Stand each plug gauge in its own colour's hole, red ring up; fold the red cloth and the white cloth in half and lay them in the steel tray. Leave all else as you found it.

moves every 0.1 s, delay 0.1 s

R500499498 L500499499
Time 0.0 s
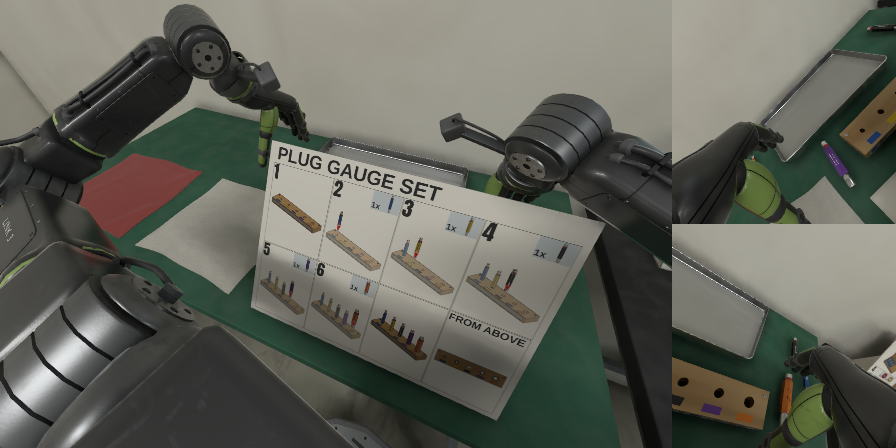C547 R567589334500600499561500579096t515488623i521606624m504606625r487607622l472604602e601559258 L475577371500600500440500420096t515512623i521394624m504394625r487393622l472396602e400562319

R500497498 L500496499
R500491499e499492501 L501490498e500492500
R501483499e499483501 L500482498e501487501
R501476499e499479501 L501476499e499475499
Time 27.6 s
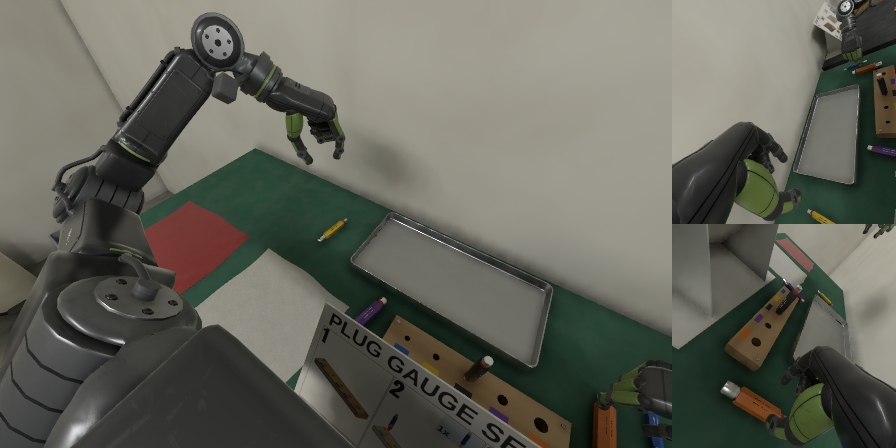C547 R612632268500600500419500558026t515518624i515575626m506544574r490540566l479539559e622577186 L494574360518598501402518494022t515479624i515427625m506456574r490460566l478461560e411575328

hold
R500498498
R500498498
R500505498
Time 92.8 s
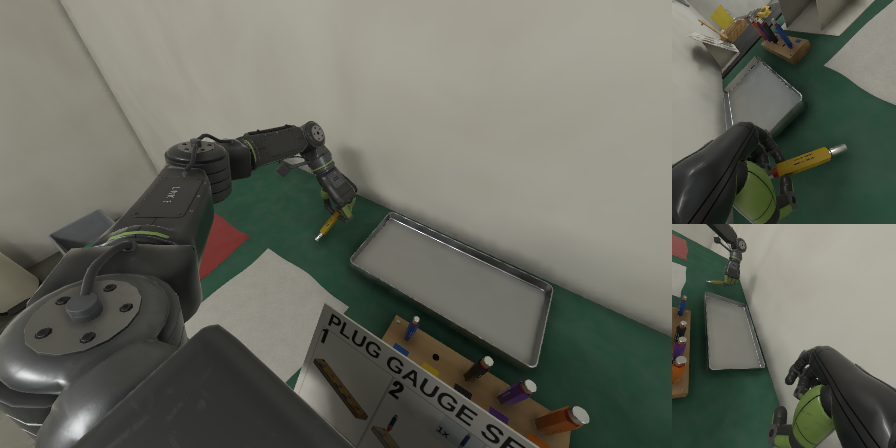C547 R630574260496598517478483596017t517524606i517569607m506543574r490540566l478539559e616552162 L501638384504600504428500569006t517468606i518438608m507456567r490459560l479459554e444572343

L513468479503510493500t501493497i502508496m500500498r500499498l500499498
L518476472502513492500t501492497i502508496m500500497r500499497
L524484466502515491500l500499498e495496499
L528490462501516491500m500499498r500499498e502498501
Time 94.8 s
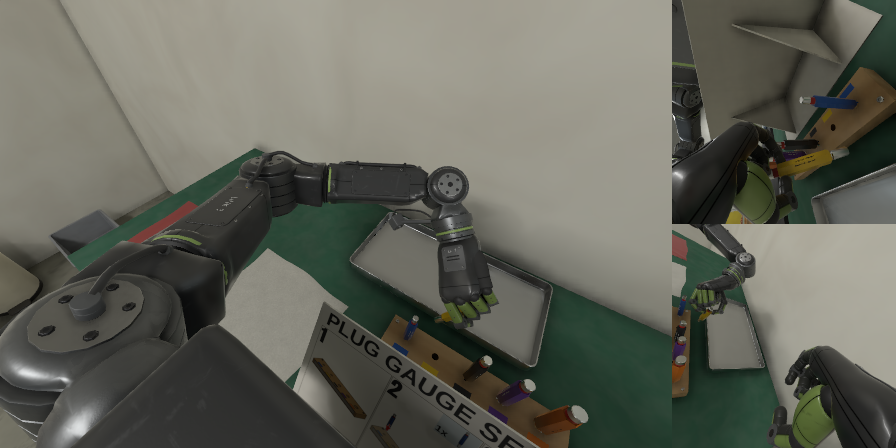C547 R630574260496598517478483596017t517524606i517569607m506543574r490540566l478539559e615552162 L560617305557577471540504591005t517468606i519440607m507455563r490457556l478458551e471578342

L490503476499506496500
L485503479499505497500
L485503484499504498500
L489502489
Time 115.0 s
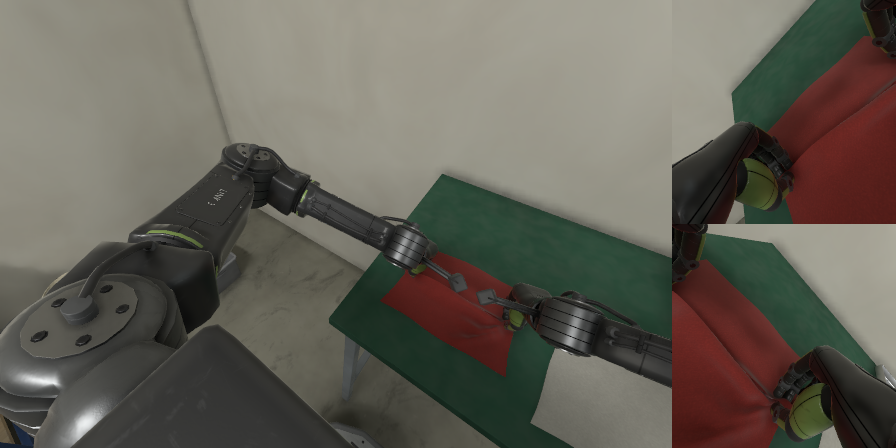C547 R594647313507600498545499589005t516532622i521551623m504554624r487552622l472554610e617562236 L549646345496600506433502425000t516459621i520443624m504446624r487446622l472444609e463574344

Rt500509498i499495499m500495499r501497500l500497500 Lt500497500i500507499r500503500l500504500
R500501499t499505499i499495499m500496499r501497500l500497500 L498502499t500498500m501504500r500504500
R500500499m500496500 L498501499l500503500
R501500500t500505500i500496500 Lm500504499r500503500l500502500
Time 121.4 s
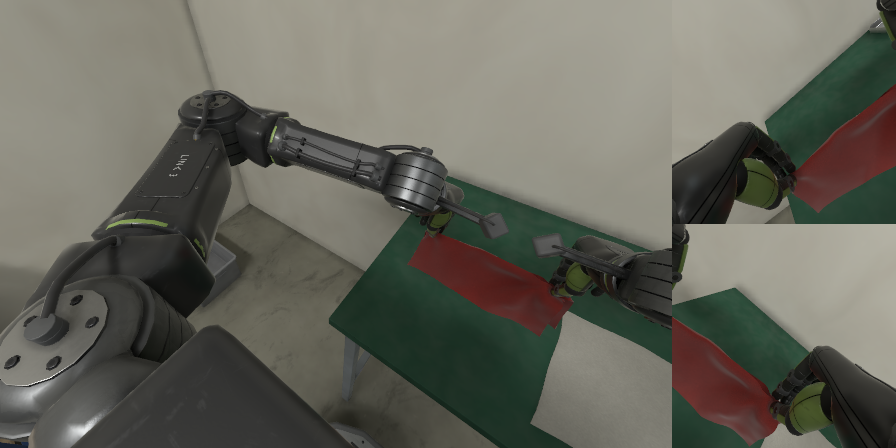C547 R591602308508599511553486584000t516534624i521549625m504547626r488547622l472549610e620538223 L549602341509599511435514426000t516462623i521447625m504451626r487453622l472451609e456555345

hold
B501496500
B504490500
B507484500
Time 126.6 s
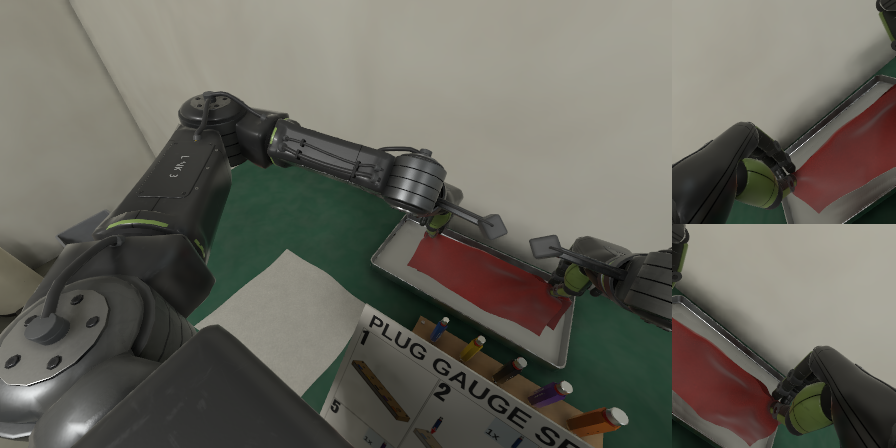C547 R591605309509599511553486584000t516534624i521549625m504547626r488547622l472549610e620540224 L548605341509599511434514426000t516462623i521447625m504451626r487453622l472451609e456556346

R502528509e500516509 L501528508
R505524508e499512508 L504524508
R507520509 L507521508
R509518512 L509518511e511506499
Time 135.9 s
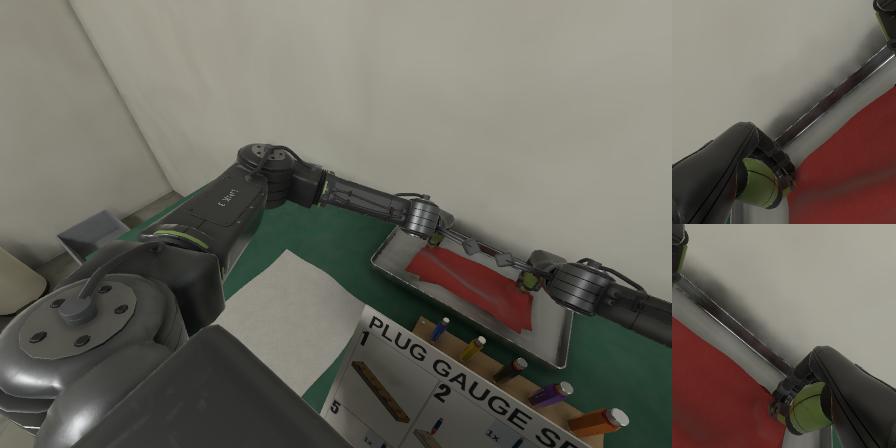C547 R608641332509599511552486584000t516535624i519550625m505547626r488547622l472549610e614562241 L564641364509599511435514426000t516461623i520447625m505451626r487453622l472451609e470574342

R508499495t505539478 L508499495
R508499495t505539478i497474486 L508499494
R508499495 L508498495t504464479i498526488m501513493
R507498495 L507499496
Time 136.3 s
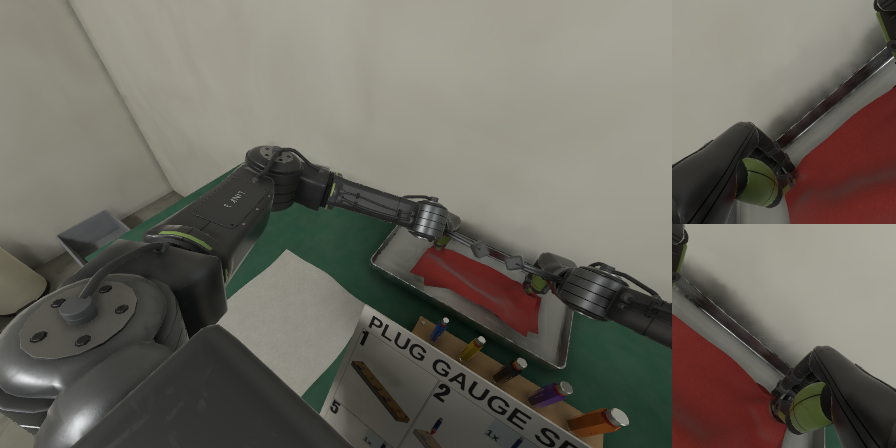C547 R611641330508599511552486584000t516538623i522550626m504546625r488547622l472549610e615562238 L568641362508599511435514426000t517460623i520446626m504452625r487453622l472451609e473575342

R505498496 L505499496t504463478i498527487
R503499498 L503499497
R501499499 Li497528486
L500499499
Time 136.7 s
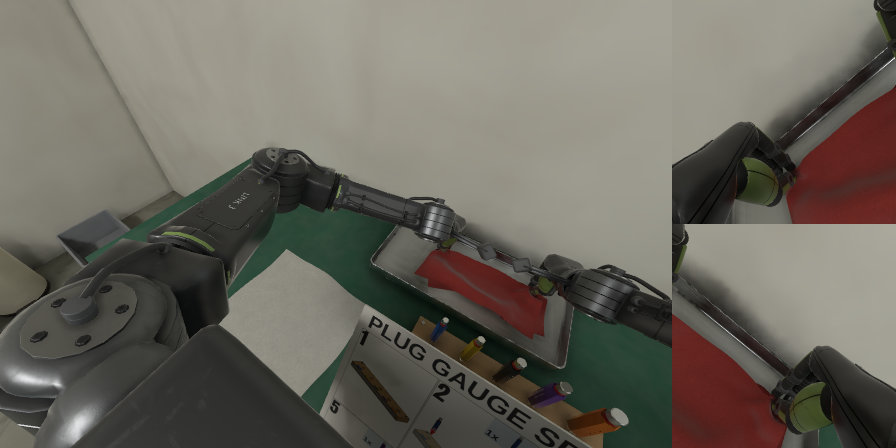C547 R613641329508599511552486584000t516538623i522550626m504546625r488547622l472549610e616562237 L570641361508599511435514426000t518459623i521446627m505459623r487453622l472451609e475575341

Lt503463478
hold
hold
Li497529486
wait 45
Lt502465480i497527487m500504497r500499500l500499500
L500499500t500482491i498511495m499492501r499491501l499492501
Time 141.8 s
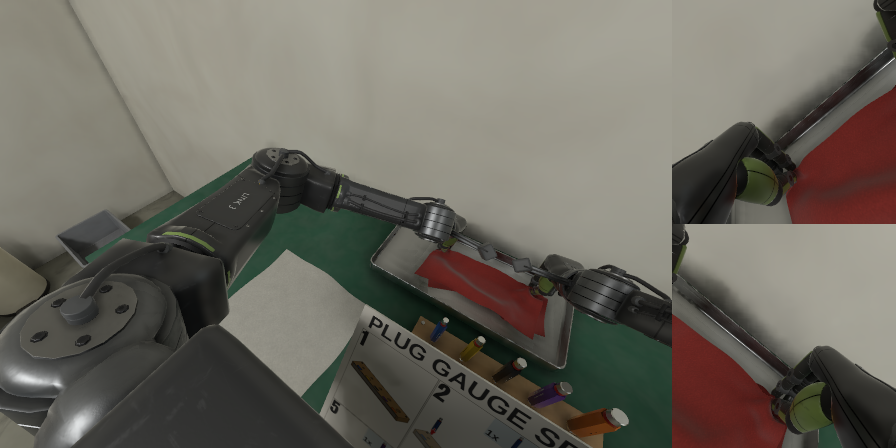C547 R613641329508599511552486584000t516538623i522550626m504546625r488547622l472549610e616562237 L570641361508599511435514426000t518459623i522446627m505459622r487453622l472451609e475575341

L501499501t497507500i499493499m499481503r499484501l499481501
L501499501t496521502i500484499m499473503r500481500l499479500
L502498503t496524502i500481499m499475502r501488499l501487499
L503497506i500487499m500484500r501490499l501493499
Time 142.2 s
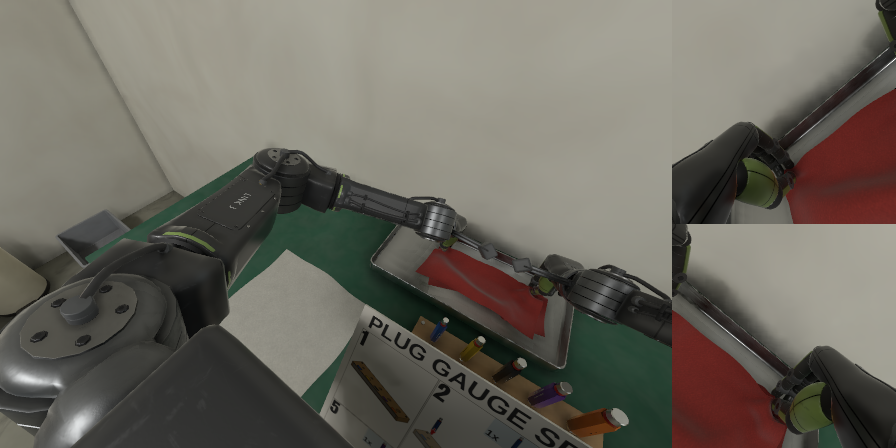C547 R613641329509599511552486584000t516538623i522550626m504546625r488547622l472549610e616562237 L570642362508599511435514426009t516464623i521439626m504441625r487438622l471434610e476575341

L505496509t500505500i500496499m500494500r500494500l501496499
L506494512i500501500m500499500
L506486511m500501500r500498500l501498500e509490500
L504479509
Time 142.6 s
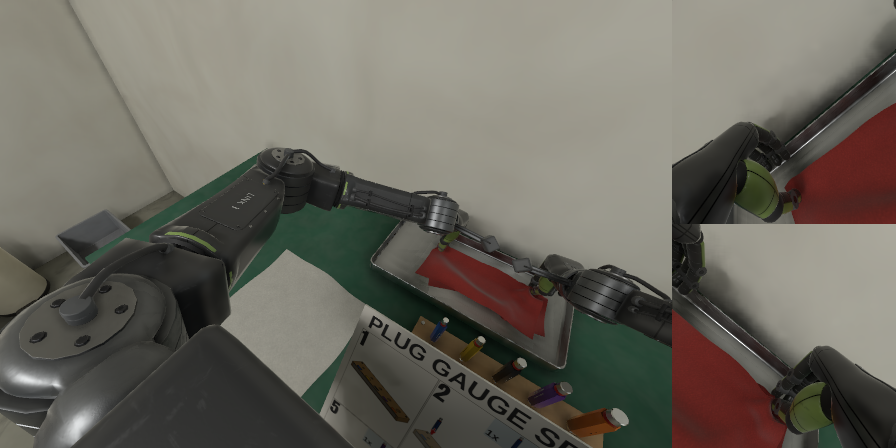C547 R613641329509599511552486584000t516538623i522550626m504546625r488547622l472549610e616562237 L573640366508599511435514426038t515480624i521427625m504427625r487428622l472426609e478575341

L501476504501502500500
L498477499501504499500
L494483490501509498500
L489491483501513497500
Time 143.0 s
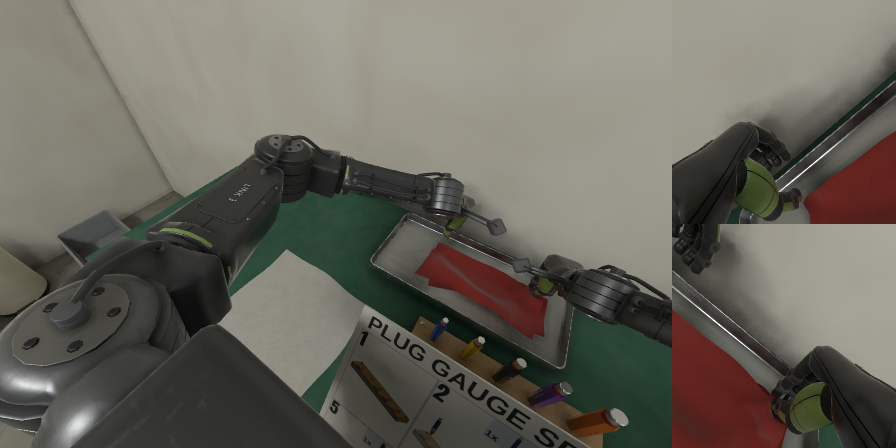C547 R613642329508599511552486584000t516538623i522550626m504546625r488547622l472549610e616562237 L574631368509599512432515428037t515479624i521428625m504427625r487427622l473425609e477569342

L486497477501516497500
L485499474501517496500
L486501473501517496500e477498503
L488503474501517497500
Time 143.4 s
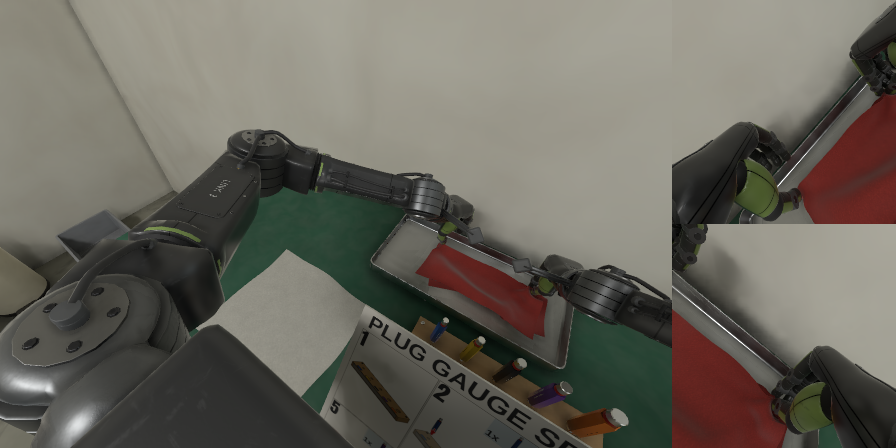C547 R613641329508599511552486584000t516538623i522550626m504546625r488547622l472549610e616562237 L569629359517598511419520446037t515479624i521428625m504427625r487427622l473425609e466569344

L491505474501516497500
L493508475501515497500
L495513475501514497500
L497515475501512497500
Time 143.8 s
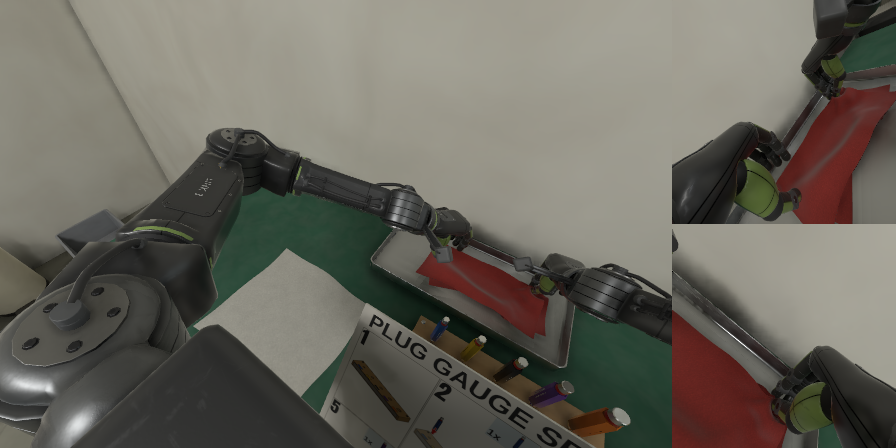C547 R613640329509599511552486584000t516538623i522550626m504546625r488547622l472549610e616562237 L566630350523597509410524465037t515479624i521428625m504427625r487427622l473425609e459569344

L499517476501511497500
L500516478500510498500
L500510486500506499500
hold
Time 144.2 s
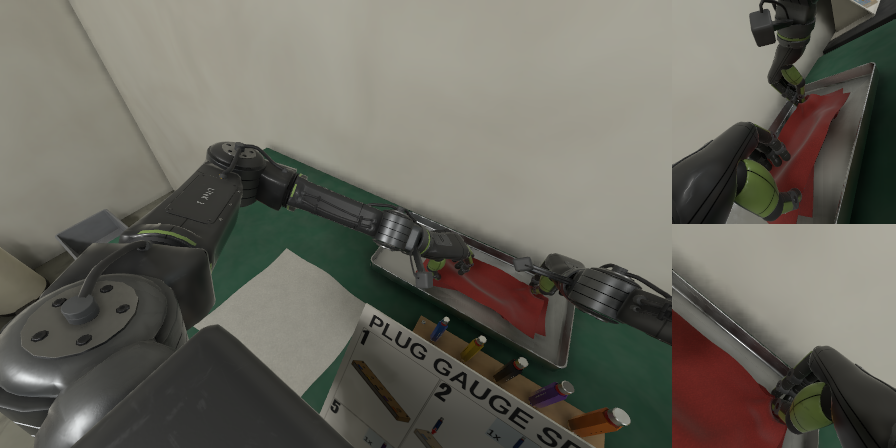C547 R613641329509599511552486584000t516538623i522550626m504546625r488547622l472549610e616562237 L565638338528596505406529484037t515479624i521428625m504427625r487427622l473425609e457574343

hold
hold
L499499499
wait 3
L500505502
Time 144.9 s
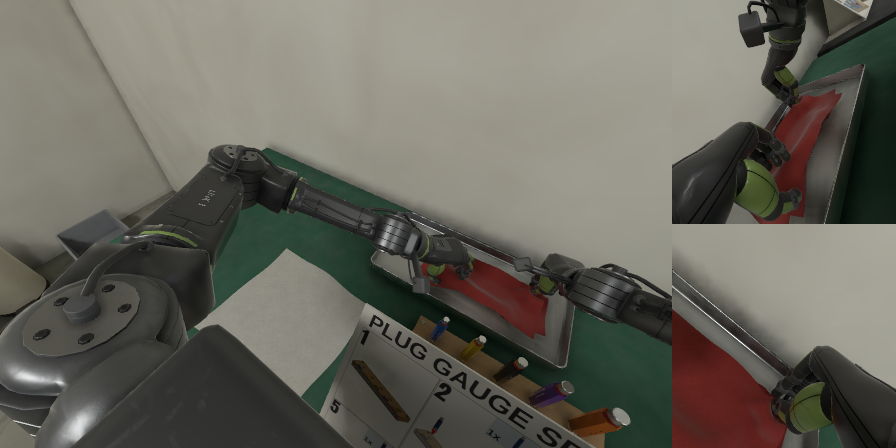C547 R613641329509599511552486584000t516538623i522550626m504546625r488547622l472549610e616562237 L565639337529596505405529486037t515479624i521428625m504427625r487427622l473425609e457575343

L500511504
L500511502
L500508500
L498508501
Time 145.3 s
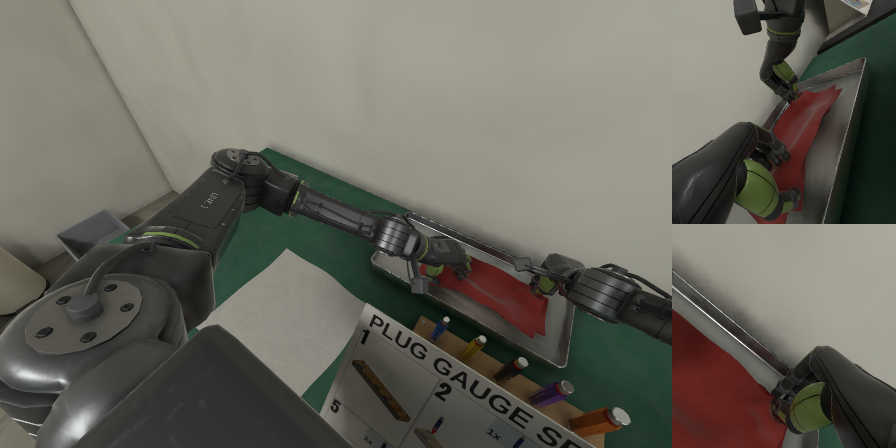C547 R614641329509599511552486584000t516538623i522550626m504546625r488547622l472549610e617562237 L566642339529596505405529486035t515477624i521428625m504427625r487427622l473425609e458576343

L496508502
L493507504500500500500t500504501
L490506506t499506502
L488506507t498509502
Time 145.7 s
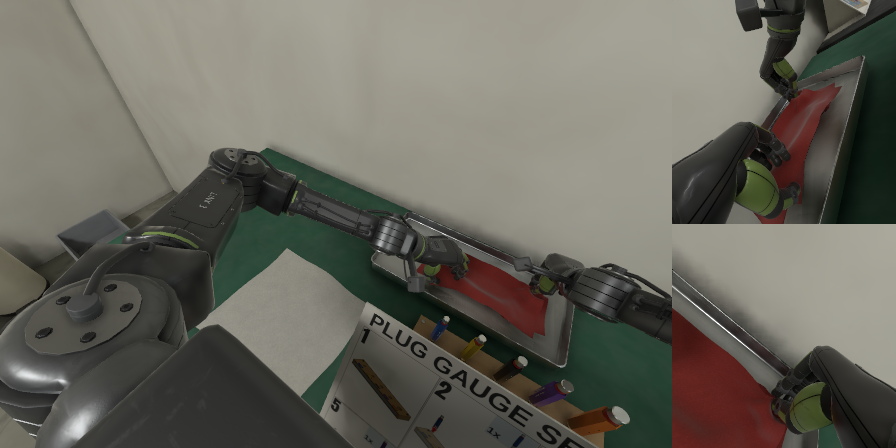C547 R614641330508599511552486584000t516538623i522550626m504546625r488547622l472549610e616562237 L564643340529596504405529486029t517472623i521428625m504427625r487427622l473425609e457576343

L486505507t497511502
L486505506t496514502
L487505506t496516502
L489505505t496517502
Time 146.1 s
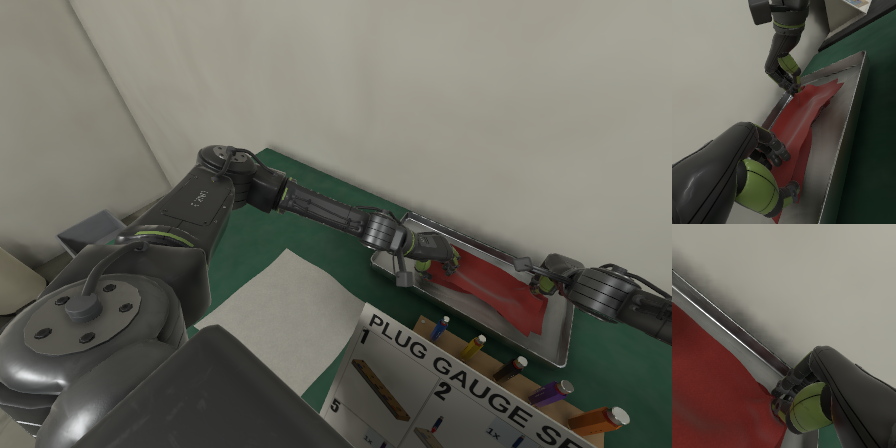C547 R614641329509599511552486584000t516538623i522550626m504546625r488547622l472549610e616562237 L560643343529595504406530486029t516471623i521428625m504427625r487427622l473425609e453575343

L491506503t496517502
L494506502t496518502
Lt497519502
Lt497519502
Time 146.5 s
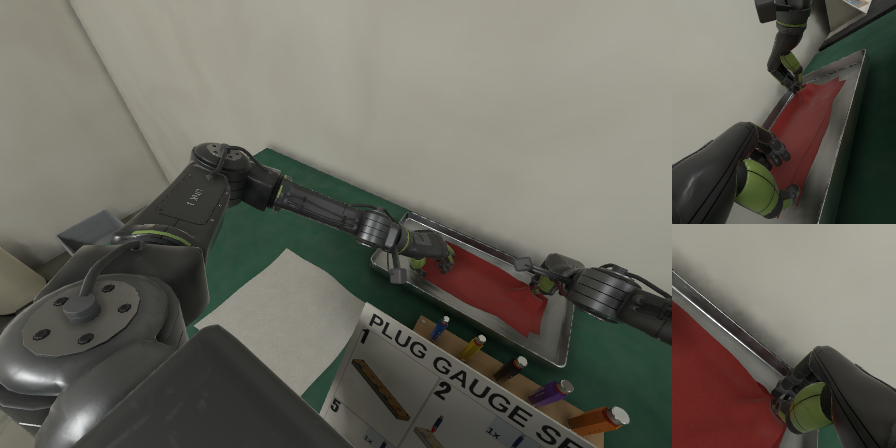C547 R614641329509599511552486584000t516538623i522550626m504546625r488547622l472549610e616562237 L558643344530595504406530486031t515474623i521428625m504427625r487427622l473425609e451574344

Lt497519501
Lt497519501
Lt497520501
hold
Lt498520501
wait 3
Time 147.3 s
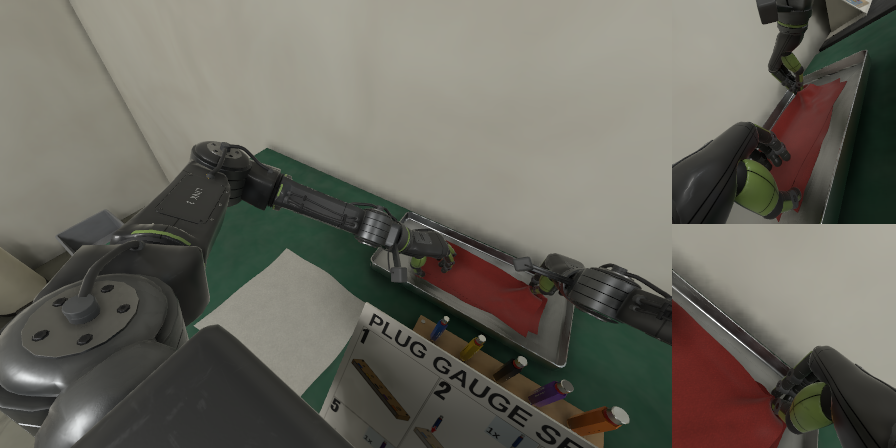C547 R614641330508599511552486584000t516538623i522550626m504546625r488547622l472549610e616562237 L558642344529595505406530486036t514478625i521428625m504427625r487427622l473425609e451573344

Lt498519500
hold
hold
Lt499518500
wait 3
R500499500 L498499499t499520500i500496500m500497500r500496500l500496500
Rt504531484i497480490m501494495r499503500l500503500 L499489499t500532498i500487500m500487500r500487500l500489500
R500499501t501511496i499498498m500508500r499508500l499512501 L501476500t501527496e502480503
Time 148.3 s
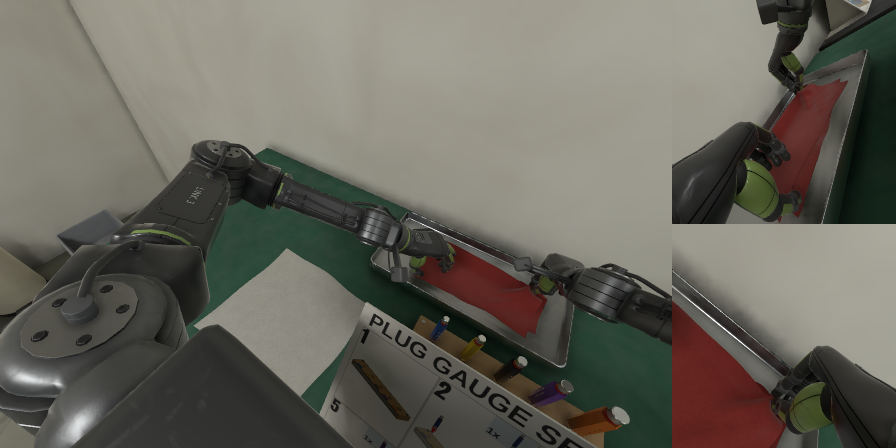C547 R614641330508599511552486584000t516538623i522550626m504546625r488547622l472549610e616562237 L558641344529596505405529486044t514486625i521427626m504427625r487426622l473424609e451572344

R501498501t499492501i499515500m499523503r500517500l499519500 L501466500500499500500t501509498e501471504
R502498502t499485502i499518501m500516501r500520501l501519499e497497506 L500463501499494502500t501488501i500497500l500497500
R504498504t499481502i499519499m501515499r500513500l501511499e496498508 L498465503498488505500t500483502r500499500l500497500
R507495509t500490501i500508500r500507500l501505499 L498465508497483506500t500487501
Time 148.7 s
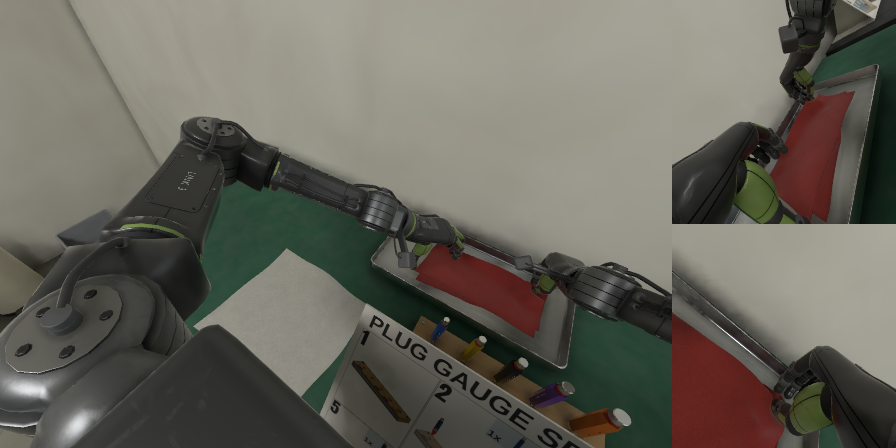C547 R614641330508599511552486584015t515533624i521562626m503564627r487563622l471567610e616561238 L558629344527596505406528482076t515506623i521415626m504415625r487414622l472414609e451563344

R508494511t500498500m501504500r500502499 L498469510496480508500
R507486510 L498469510495479509500
R506477508i500499500 L498469510496478509500t500499500
R504467505 L497468510496478509500e517476499
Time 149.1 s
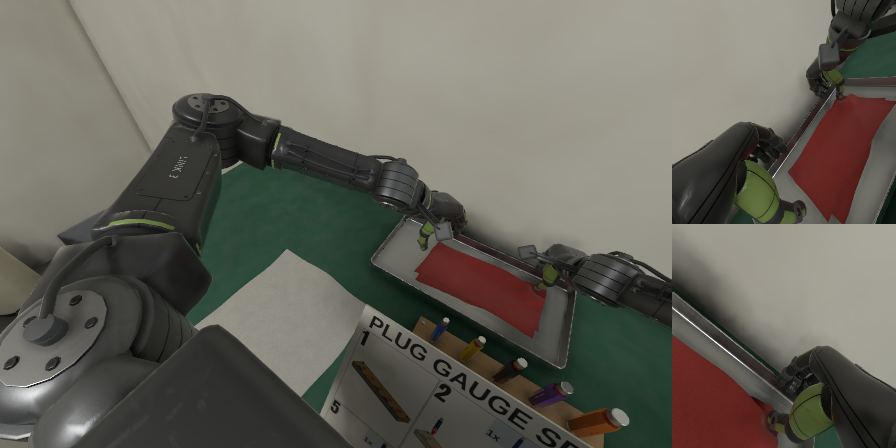C547 R618638335508599511552486584031t515524624i521570626m504570625r487569621l472571609e614560240 L556616348515599505413515454064t515493624i521414626m504414625r487414622l472412609e453554345

R502460501 L497469509496479509500e518476498
R499452497499500501500 L498475508497483507500e518479497
R496447494 L499483505498488505500e512488498
R493443492499500501500 L499490502e508496499
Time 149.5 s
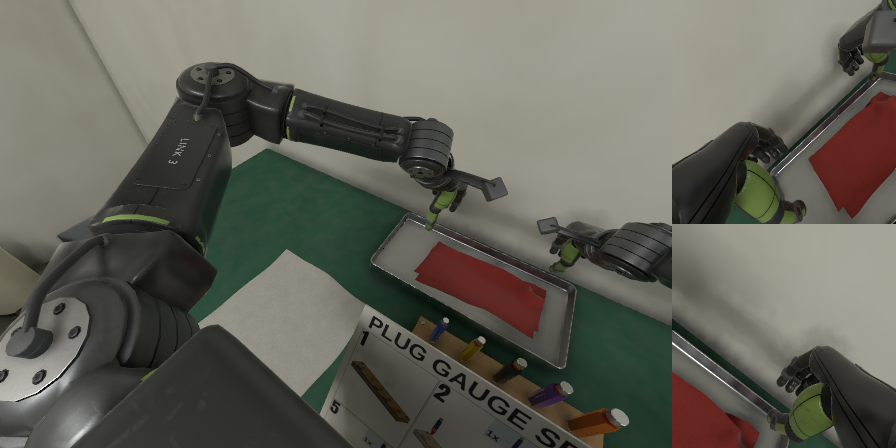C547 R619621336508599511552487584030t515524624i521570626m504570626r487570621l472572609e615550238 L555603353502600501430502429063t515493624i521414626m504414625r487414622l472412609e460544344

R491443489498500501500 L499496500500498501500e503499500
R489443487497500501500 Le502500500
R487443485497500502500
R487444484497500502500e495472488
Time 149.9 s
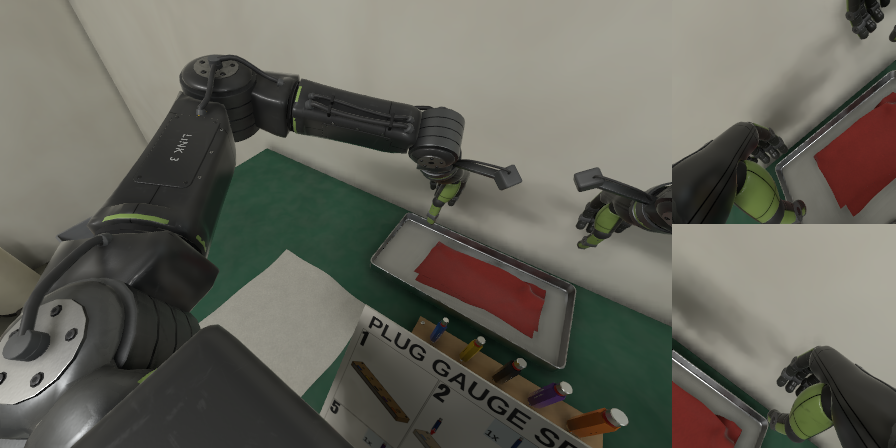C547 R615597332506599509553489584030t515524624i521570626m504570626r487570621l472572609e615536233 L554601353500600500434500425063t515493624i521414626m504414625r487414622l472412609e462543344

R487444483497500502500e493472489
R486444483497500502500e493475490
R486445483497500502500e492477492
R484453481496500502500
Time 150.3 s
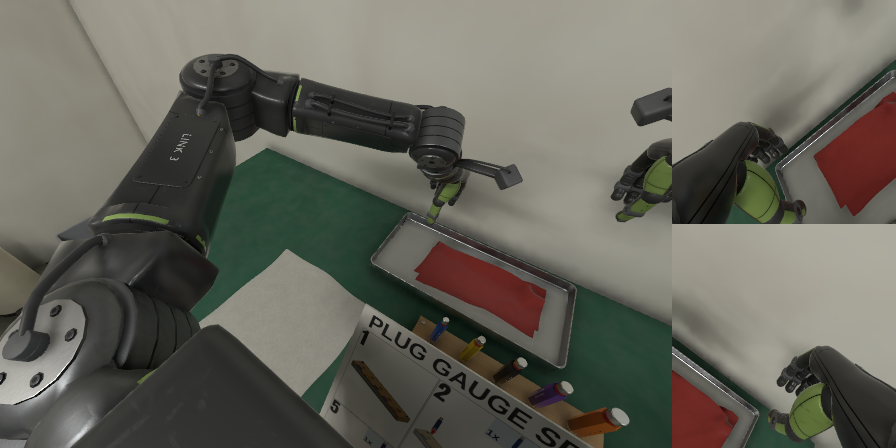C547 R610575326504600505553494585030t515524624i521570626m504570626r487570621l472572609e613524226 L554601353500600500434500425063t515493624i521414626m504414625r487414622l472412609e462543344

R483465480496500502500
R489480486
R496493494499500501500
hold
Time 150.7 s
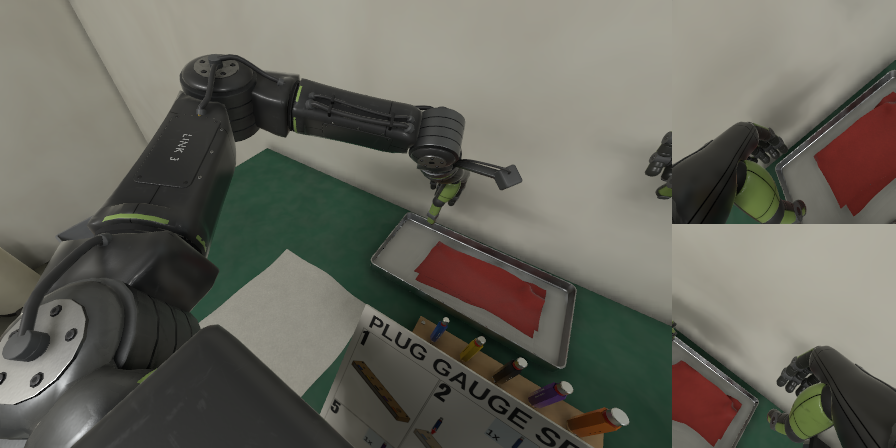C547 R603556318501600501553499585030t515524624i521570626m504570626r487570621l472572609e611517223 L555601354500600500434500425063t515493624i521414626m504414625r487414622l472412609e462543344

hold
hold
R499499499 B497503500
B490509500
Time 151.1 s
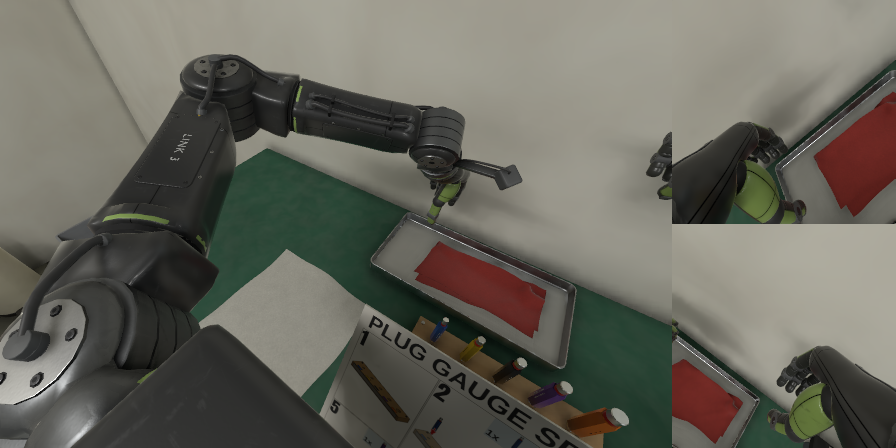C547 R603557318500600500553500585030t515524624i521570626m504570626r487570621l472572609e611517222 L555601354500600500434500425063t515493624i521414626m504414625r487414622l472412609e462543344

B483516500
B477523500
B471529500
B466533500
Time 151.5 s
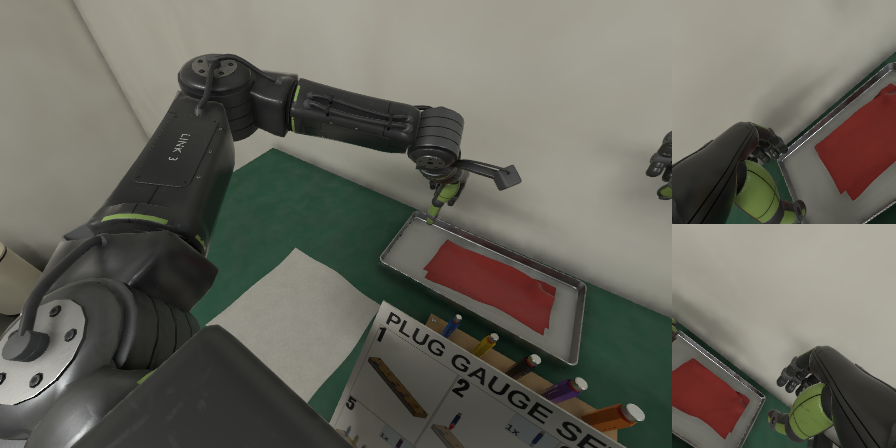C547 R602557317499600500553500585030t515524624i521570626m504570626r487570621l472572609e609517222 L553601353499600500434500425063t515493624i521414626m504414625r487414622l472412609e459543344

B462537500
B458541500
B455544500
B453546500
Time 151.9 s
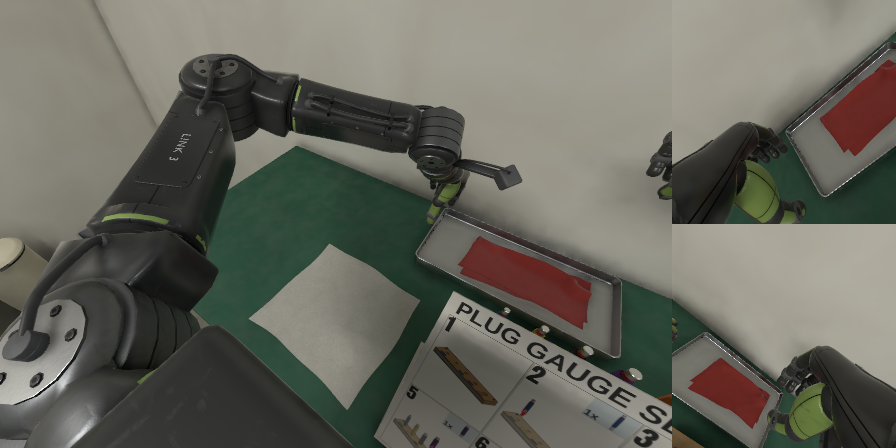C547 R602557317500600500553500585030t515524624i521570626m504570626r487570621l472572609e610517222 L554601353500600500434500425063t515493624i521414626m504414625r487414622l472412609e461543344

B451547500
B451547500
B452546500
B455544500
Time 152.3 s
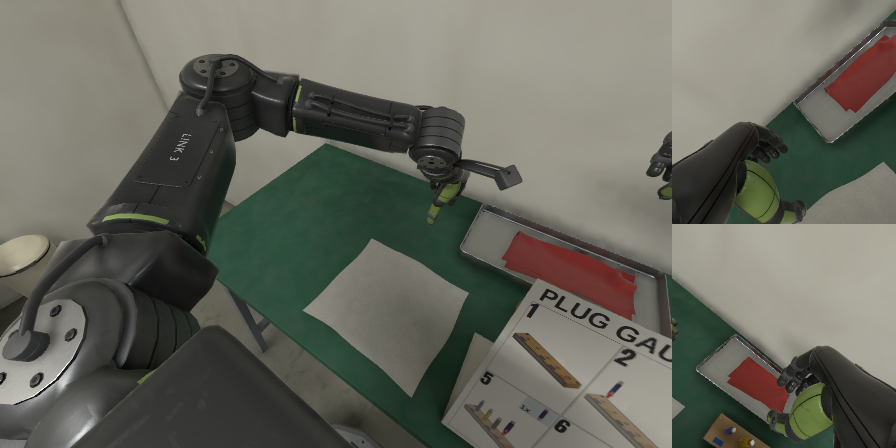C547 R603556317500600500553500585030t515524624i521570626m504570626r487570621l472572609e611517222 L555601353500600500434500425063t515493624i521414626m504414625r487414622l472412609e462543344

B458542500
B461538500
B465534500
B470529500
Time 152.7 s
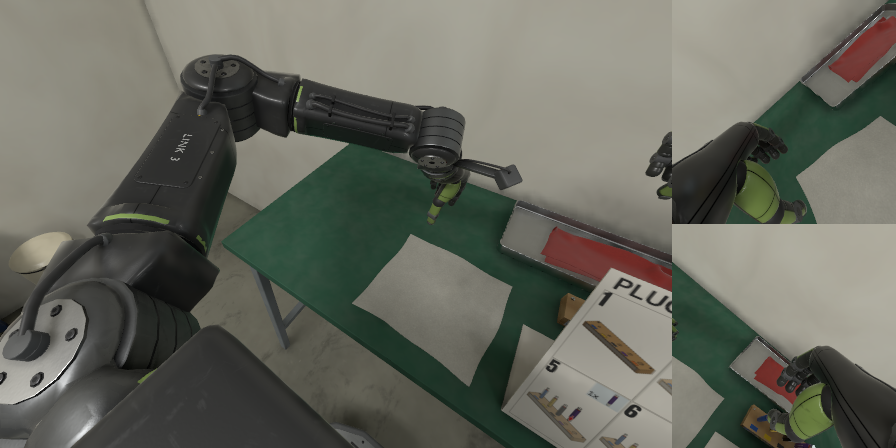C547 R603557318500600500553500585030t515524624i521570626m504570626r487570621l472572609e611517223 L555601354500600500434500425063t515493624i521414626m504414625r487414622l472412609e463543344

B476523500
B483517500
B489510500
hold
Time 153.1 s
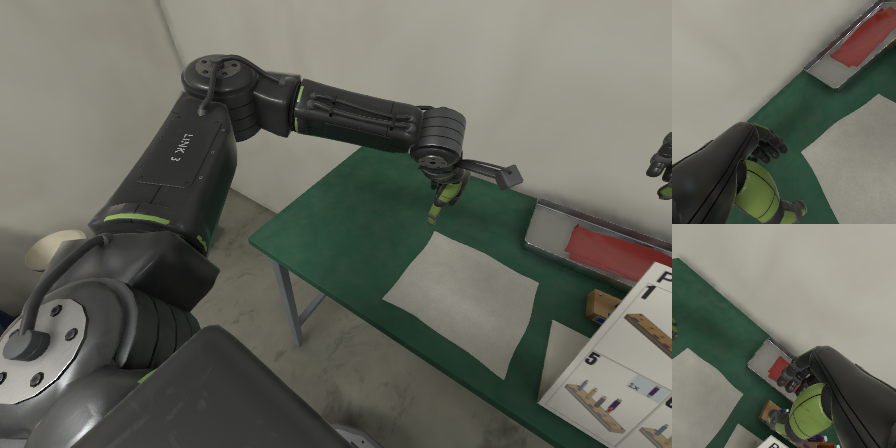C547 R604556318500600500553500585030t515524624i521570626m504570626r487570621l472572609e612517223 L555601354500600500434500425063t515493624i521414626m504414625r487414622l472412609e464543344

hold
hold
hold
hold
